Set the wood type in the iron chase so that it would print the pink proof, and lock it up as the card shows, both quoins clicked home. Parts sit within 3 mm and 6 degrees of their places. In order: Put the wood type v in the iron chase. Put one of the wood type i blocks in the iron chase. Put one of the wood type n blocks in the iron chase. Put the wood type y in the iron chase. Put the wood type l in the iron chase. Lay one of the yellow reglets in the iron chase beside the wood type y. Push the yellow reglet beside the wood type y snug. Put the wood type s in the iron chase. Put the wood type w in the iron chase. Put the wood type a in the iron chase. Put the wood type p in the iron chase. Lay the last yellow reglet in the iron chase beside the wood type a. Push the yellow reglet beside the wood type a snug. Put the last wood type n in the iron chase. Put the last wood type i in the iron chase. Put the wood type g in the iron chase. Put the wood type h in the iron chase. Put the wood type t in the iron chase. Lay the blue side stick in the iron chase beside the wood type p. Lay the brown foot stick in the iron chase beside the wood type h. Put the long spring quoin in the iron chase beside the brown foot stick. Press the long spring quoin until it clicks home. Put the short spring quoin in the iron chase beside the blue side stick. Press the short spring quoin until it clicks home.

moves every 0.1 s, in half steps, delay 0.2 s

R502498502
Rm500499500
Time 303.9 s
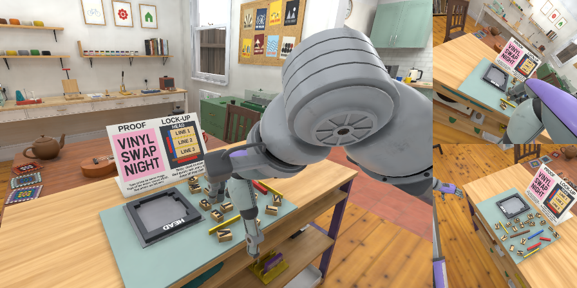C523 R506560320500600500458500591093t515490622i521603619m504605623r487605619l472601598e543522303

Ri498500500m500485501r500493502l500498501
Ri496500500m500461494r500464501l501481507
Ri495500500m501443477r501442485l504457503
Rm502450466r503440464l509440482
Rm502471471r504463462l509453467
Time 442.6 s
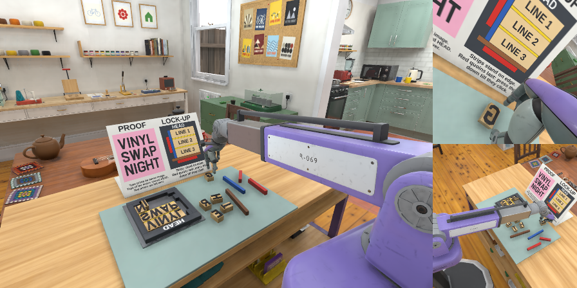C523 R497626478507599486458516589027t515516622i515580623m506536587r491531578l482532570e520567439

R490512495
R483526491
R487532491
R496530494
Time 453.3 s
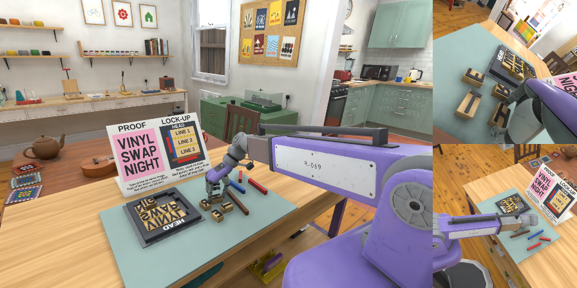C523 R503633436500600500407500464020t515521622i515577623m506536586r491531578l482532570e536576427

R440446494500542500500m500498496r500499496l501499496
R400454490500570500500m500499496r500499496l501499496
R377476486502588500500m501499496r500499496l501500497
R367492485502596500500m501499496r500499496l501500498
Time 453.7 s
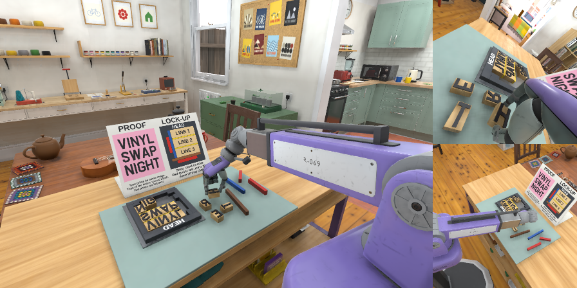C523 R498625435501600500403500476016t515523622i515575623m506533581r492530573l483531564e533569423

R367498485502596502500m500499496r500499496l500501498
R375500486504592502500
R385506487504584502500m500500498r500500496
R400508490504572502500
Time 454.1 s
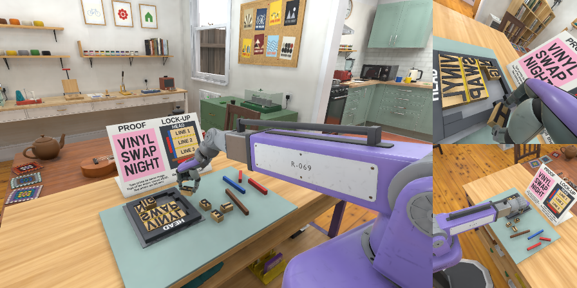C523 R472622433502600499407502538016t515523622i515575623m507532576r492529569l484530560e513566407

R424506493504554504500m500501498
R454504495504534502500
R482502497
R496500500502506500500
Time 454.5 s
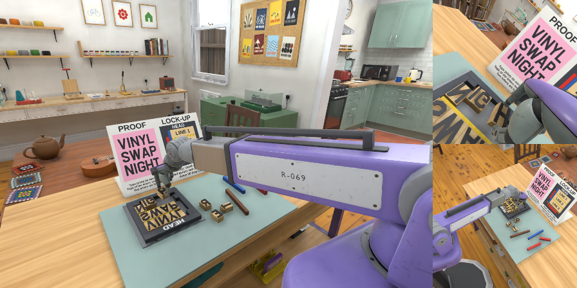C523 R452624431501600499437501578016t515523622i515575623m507532574r492529567l483531559e490568395

hold
hold
R502506502506498506500
R502516506511498511500
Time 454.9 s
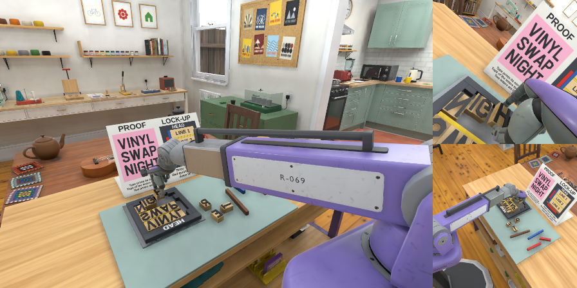C523 R449624430500600500443500582016t515523622i515575623m507533573r492529567l483531559e487569394

R504524504513500511500
R504526498513500509500
R502520496510500507500
R500512496
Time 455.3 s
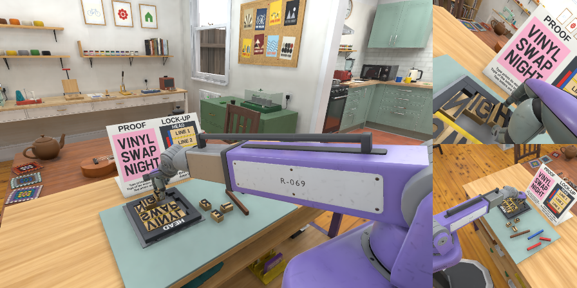C523 R449627431495600506443492582016t515523622i515575623m507533573r492529567l483531559e489573392

R498504496
R496502496
hold
hold
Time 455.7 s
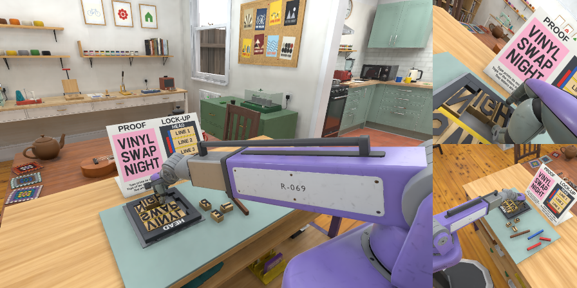C523 R448631431492599510443487581016t515523622i515575623m507533573r492529567l483531559e490577390

hold
R502498498t500505499i500495500
R502500498t499500500i499500500r500500501l501500500
Rt500499500i500501500r500500501l501500500
Rr500500499l499500500
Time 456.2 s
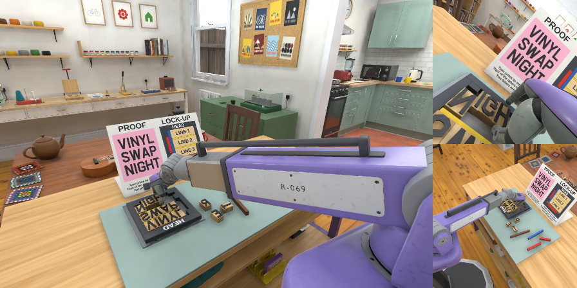C523 R448631431492599510443487581016t515523622i515576623m507533573r492529567l483531559e490578390

R502498500t501499500r500500499l499500500
Rt500499500i500501500
Rt500495500i500505500m500500501r500500501l501500501
R502490500t500494500i500506500m500501507r500500503l500500505
R502470500500502500500i500503500m500502506r500500505l500501505
